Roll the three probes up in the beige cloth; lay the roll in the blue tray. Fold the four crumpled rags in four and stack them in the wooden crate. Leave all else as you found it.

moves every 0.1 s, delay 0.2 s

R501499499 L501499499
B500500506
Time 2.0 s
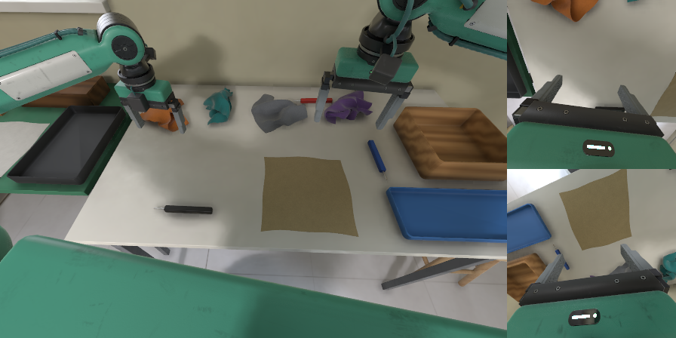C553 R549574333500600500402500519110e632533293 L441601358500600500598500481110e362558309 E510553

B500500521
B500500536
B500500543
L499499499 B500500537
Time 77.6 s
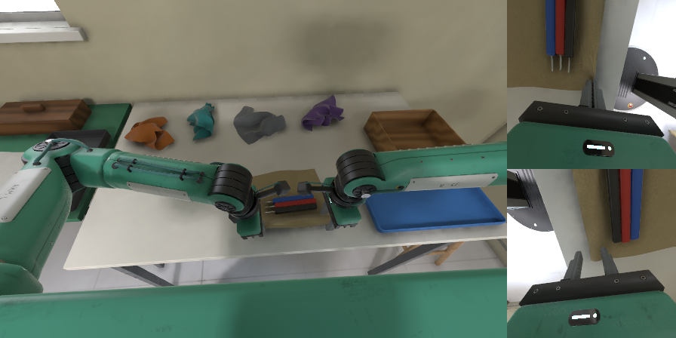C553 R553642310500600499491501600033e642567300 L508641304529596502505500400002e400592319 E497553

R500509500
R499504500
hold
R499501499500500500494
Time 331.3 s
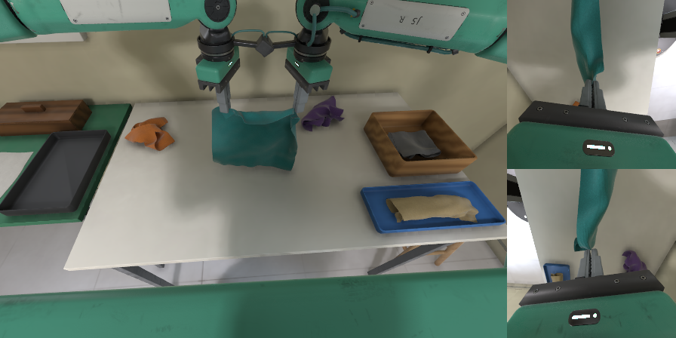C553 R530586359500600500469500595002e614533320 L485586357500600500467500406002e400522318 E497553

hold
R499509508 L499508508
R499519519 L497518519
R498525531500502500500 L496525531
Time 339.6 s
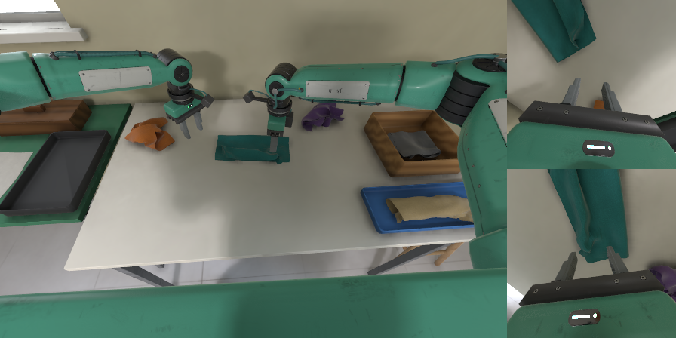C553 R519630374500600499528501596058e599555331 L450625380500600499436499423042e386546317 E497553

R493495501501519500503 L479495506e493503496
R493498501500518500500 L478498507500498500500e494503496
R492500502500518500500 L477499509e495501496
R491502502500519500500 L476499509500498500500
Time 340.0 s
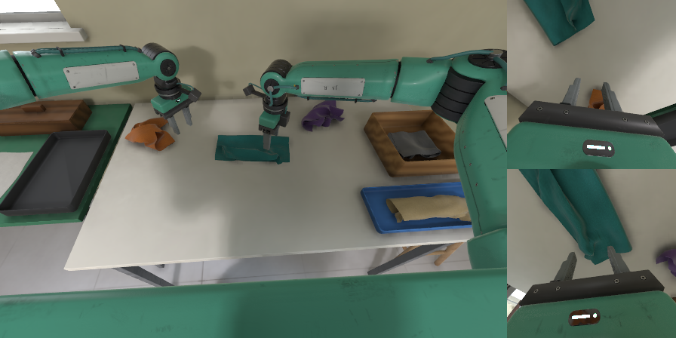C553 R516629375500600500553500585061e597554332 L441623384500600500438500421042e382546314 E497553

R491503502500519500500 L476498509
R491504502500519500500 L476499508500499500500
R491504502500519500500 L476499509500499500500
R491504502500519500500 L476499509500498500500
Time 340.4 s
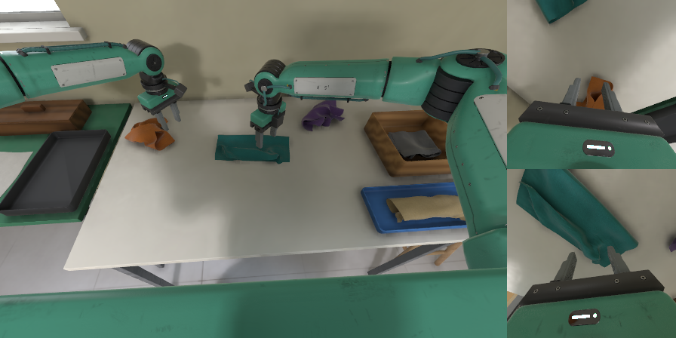C553 R512630376500600500572500569061e593555334 L432623387501600500439500420042e379547312 E497553

R491504502500519500500 L476498509
R491504502500519500500 L477498508501498501500
R491504502500519500503 L477499508e500501500
R491504502500519500500 L477499509500499500500e501501500
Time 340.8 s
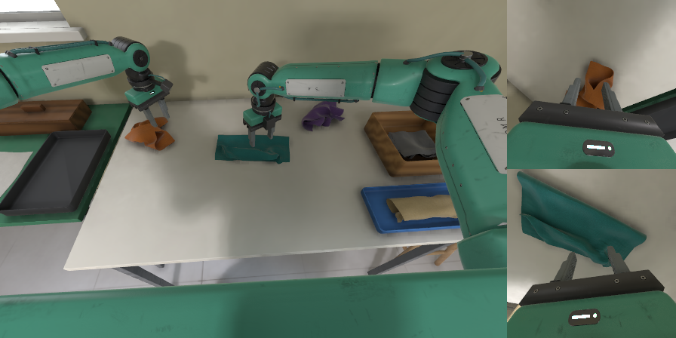C553 R508632378500600500589500546061e589556335 L422623392500600500442500419042e377549311 E497553

R491504502500519500500 L477498509500499500500
R491504503500519500500 L477499509500498500500
R491503502501519500500 L477499509
R491503502501519500500 L476499508500498500500
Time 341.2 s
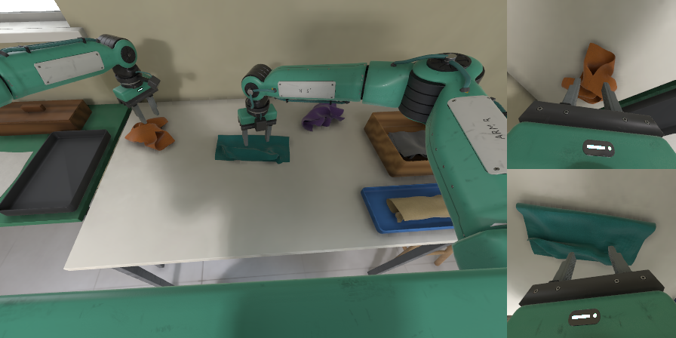C553 R504635379500600500599500516064e584558336 L411623396501600500443500417042e377549310 E497553

R492503502500517500500 L478498507
R495502501500511500500 L487498504501499501500
L496499501
hold
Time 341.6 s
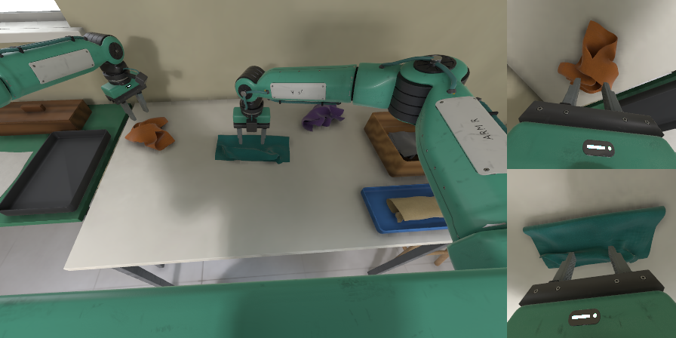C553 R501636380500600500600500496064e580559337 L403623399501600500445500417042e377551310 E497553

hold
hold
hold
R502499499e497498501 L502498499
hold
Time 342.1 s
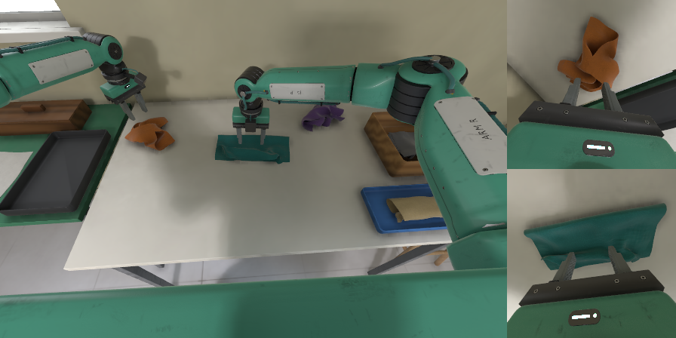C553 R501636380500600500600500495064e580559337 L403624399500600500445500417042e376551310 E497553

hold
hold
R502506500
R503513501
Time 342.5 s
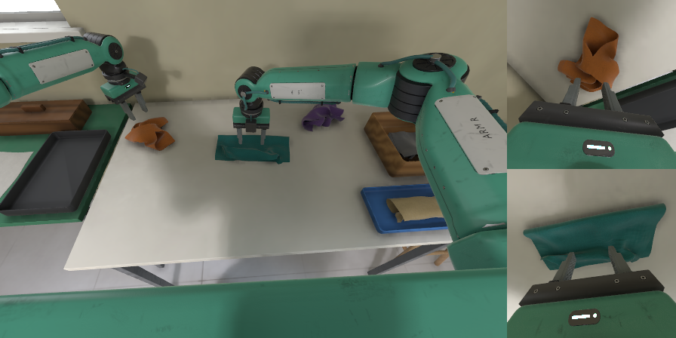C553 R501636380500600500600500496064e580558337 L403623399500600500445500417042e377551310 E497553

R504517501
R504516500
R503514500
R502512500
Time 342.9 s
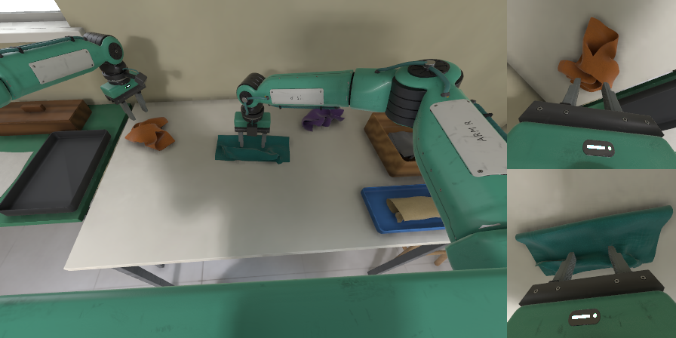C553 R502644381500600500600500496064e580562337 L403623399500600500445500417042e377551310 E497553

R501507499500500500500
R501504498
hold
R501504498500500500492
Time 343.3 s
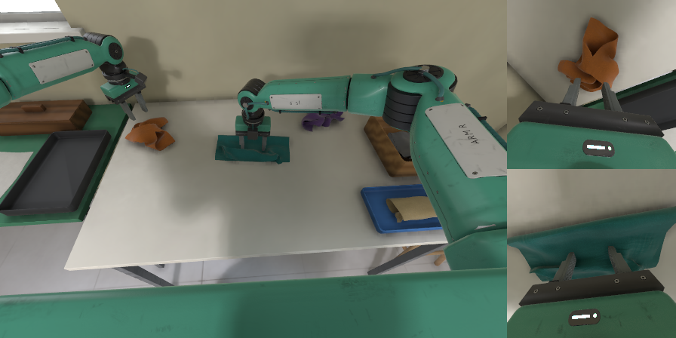C553 R502645382500600500600500496064e580563337 L403623400500600500445500417042e377551311 E497553

hold
R501504498499500501492
hold
R501504499500500500493
hold
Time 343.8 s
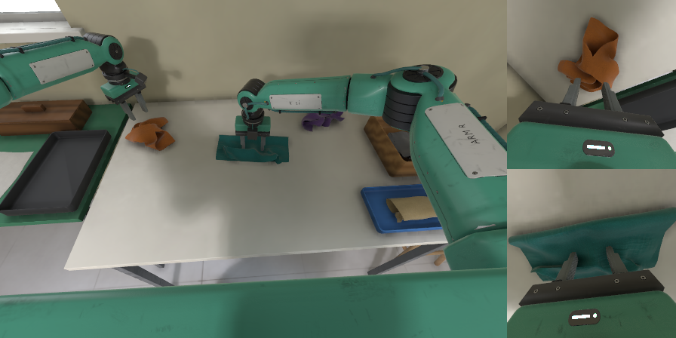C553 R502645382500600500600500495056e580563337 L403623400500600500445500417042e377551311 E497553

L501499500
hold
R501504498500500501493
hold
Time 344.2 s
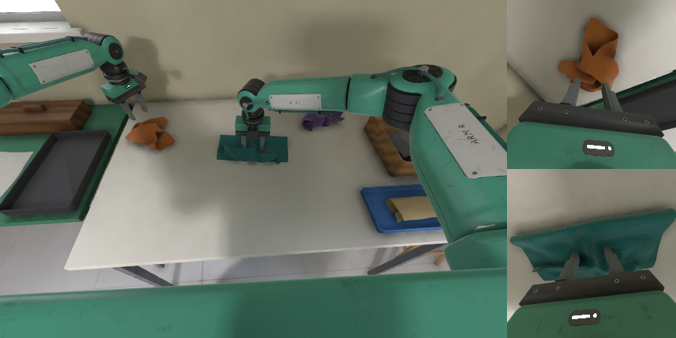C553 R502645382500600500600500495050e579563337 L403623400500600500445500416042e377551311 E497553

hold
hold
R500504498499500500492
hold
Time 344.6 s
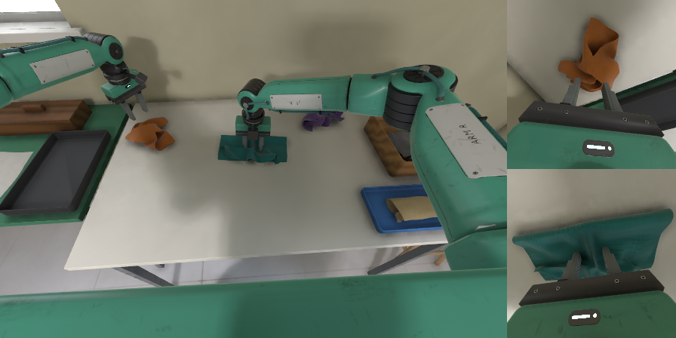C553 R502645382500600501600500495035e580563337 L403623400500600500445500417042e377551311 E497553

hold
hold
R501504498500500500494
hold
hold
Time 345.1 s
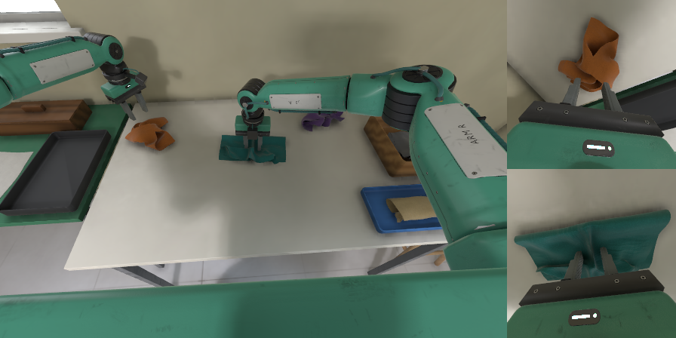C553 R502645382500600500600500495029e579563337 L403623400500600500445500417042e377551311 E497553

hold
R501504498500500501491
hold
hold
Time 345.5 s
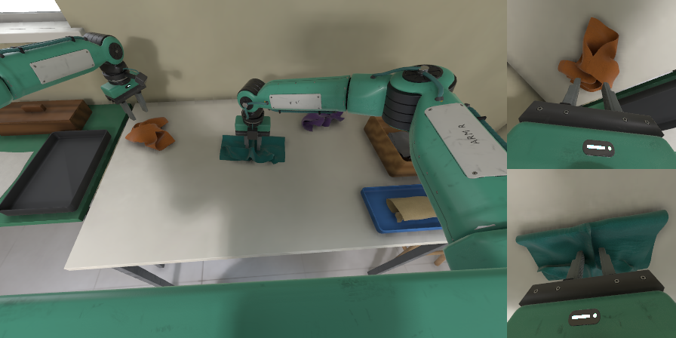C553 R502645382500600501600500495021e580563337 L403623400500600500445500417042e377551311 E497553

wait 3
R501504498499500500493
hold
R501504498500500500492
hold
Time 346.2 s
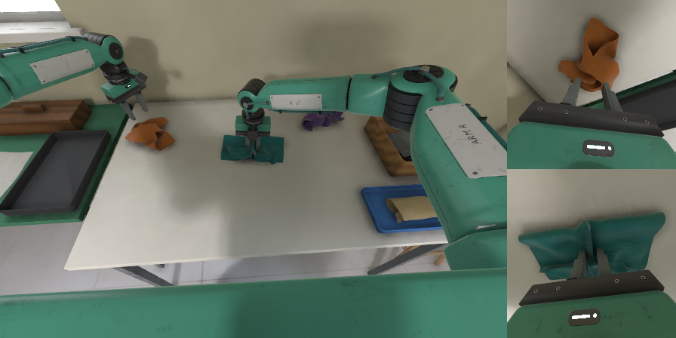C553 R502645382500600500600500495015e580563337 L403623400500600500445500417042e377551311 E497553

hold
hold
hold
R501503499
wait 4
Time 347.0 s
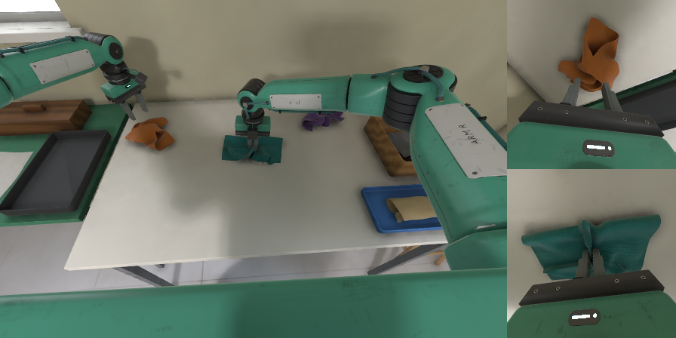C553 R502645382500600500600500495007e580563337 L403623400500600500445500417042e377551311 E497553

R501495498
R501486498
R501480499500500500495
R501478499
R501477499
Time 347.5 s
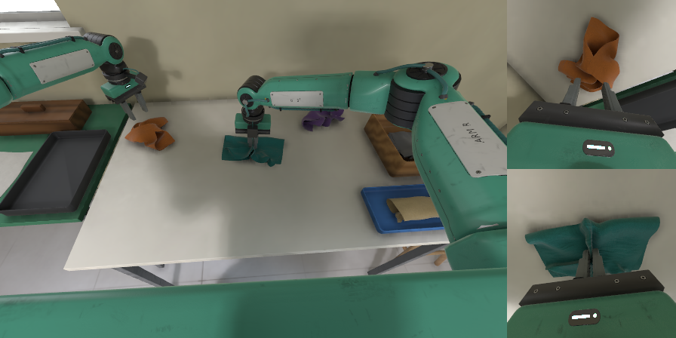C553 R502641381500600500600500495003e580561336 L403624400500600500445500417042e377551310 E497553

R502477499
R503476499
R503474499
R504473498
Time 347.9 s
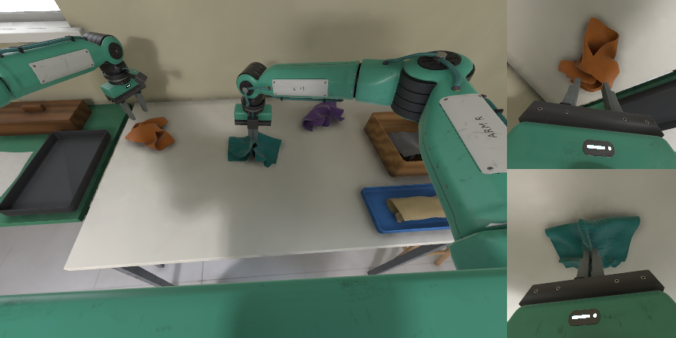C553 R503630381500600500600500495003e582556336 L403623400500600500445500417042e377551310 E497553

R505472498
R509473498
R514474498
R523477498500499500500
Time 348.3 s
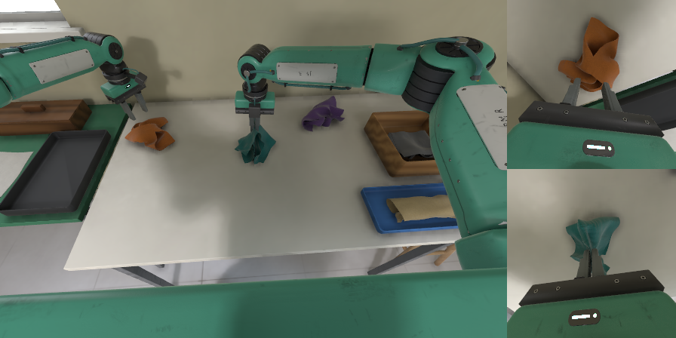C553 R505620381500600500600500495003e585550335 L403623400500600500445500417042e377551310 E497553

R531479497500498500500
R539481497500498500500
R543482497e533490487
R545482498500499500500e532490486
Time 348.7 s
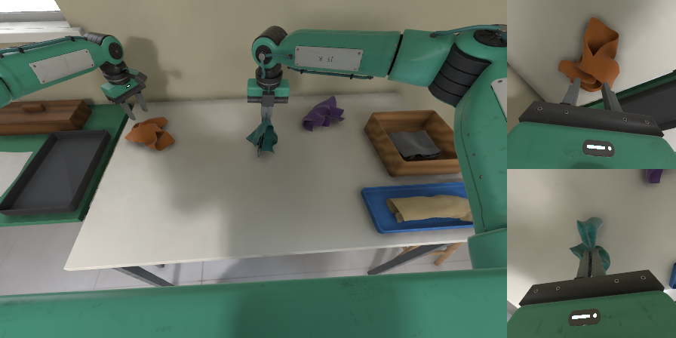C553 R519610380500600500600500498003e596545332 L403623400500600500445500417042e377551310 E497553

R544483497499498500500
R544483497499498500500
R544483498500498500500
R545482498
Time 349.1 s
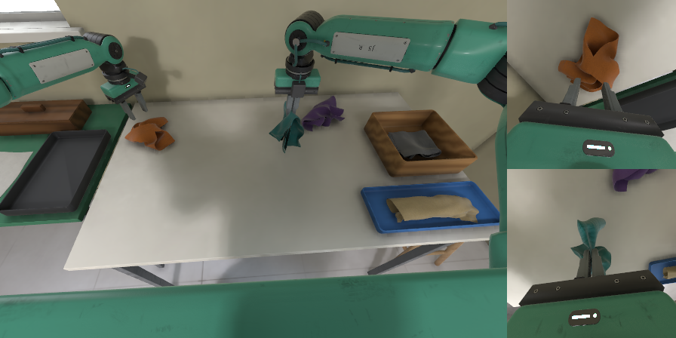C553 R535604379500600500600500500003e611542325 L403623400500600500445500417042e377551310 E497553

R545482497500498499500
R544483497500498499500
R543483497500498500500
R544482497500498500500e523496480
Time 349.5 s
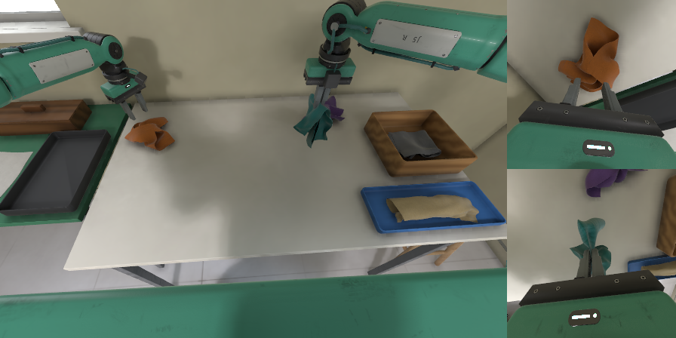C553 R554597378500600500600500502003e623540316 L403623400500600500445500417042e376551311 E497553

R541483497e519495482
R526489498
hold
R500499500
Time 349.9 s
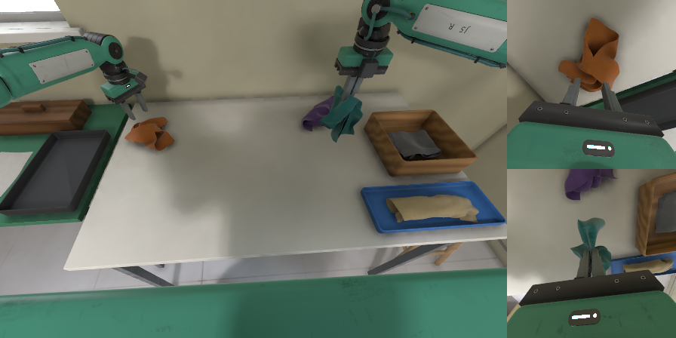C553 R570591377500600500600500504003e632539308 L403623400500600500445500417042e376551311 E497553

hold
hold
hold
R500499498
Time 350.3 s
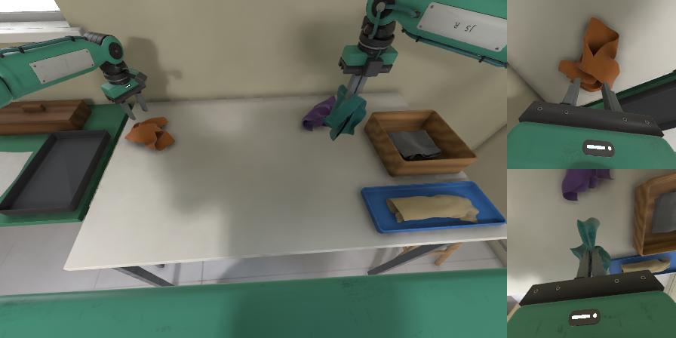C553 R570591377500600500600500504003e632539308 L403623400500600500445500417042e376551311 E497553

hold
hold
hold
hold
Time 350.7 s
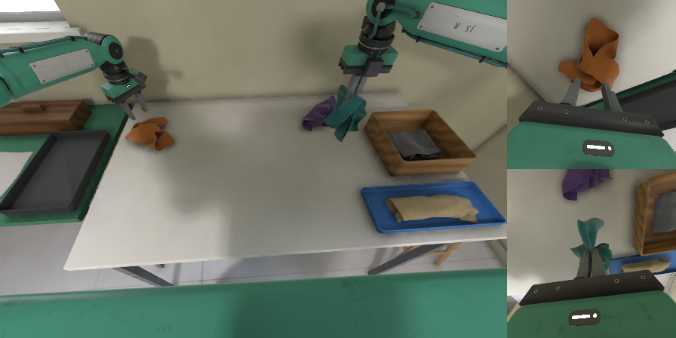C553 R570591377500600500600500504003e632539308 L403623400500600500445500417042e376551311 E497553

hold
hold
hold
hold
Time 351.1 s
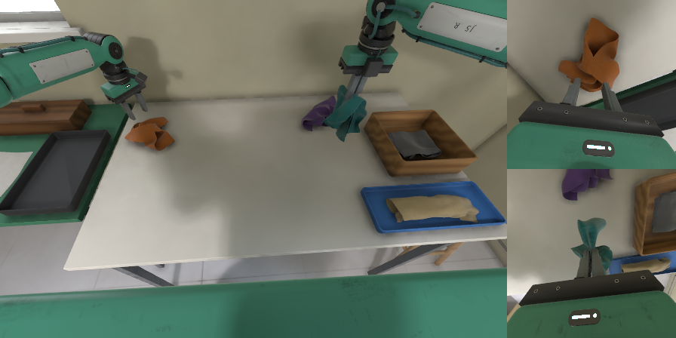C553 R570591377500600500600500504003e632539308 L403623400500600500445500417042e376551311 E497553

hold
hold
hold
hold
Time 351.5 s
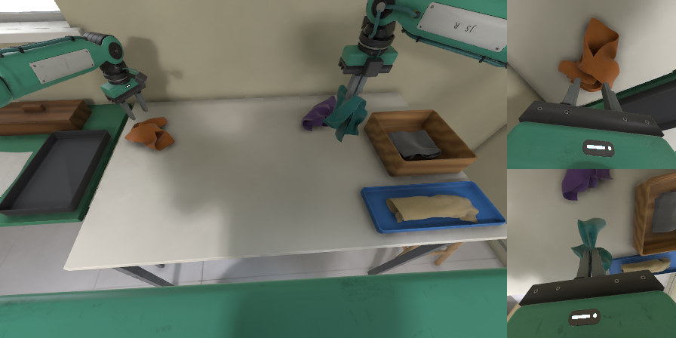C553 R570591377500600500600500504003e632539308 L403623400500600500445500417042e376551311 E497553

hold
hold
hold
hold
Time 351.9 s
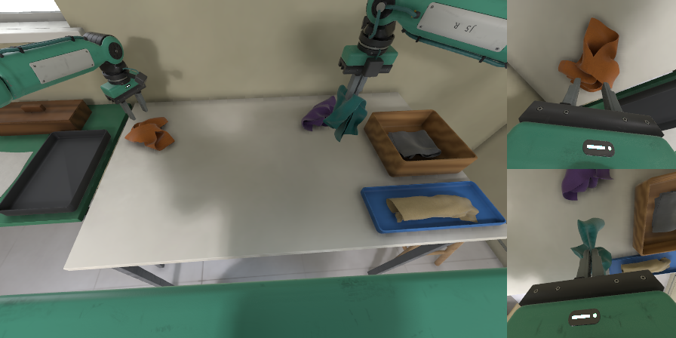C553 R570591377500600500600500504003e632539308 L403623400500600500445500417042e376551311 E497553

hold
hold
hold
hold
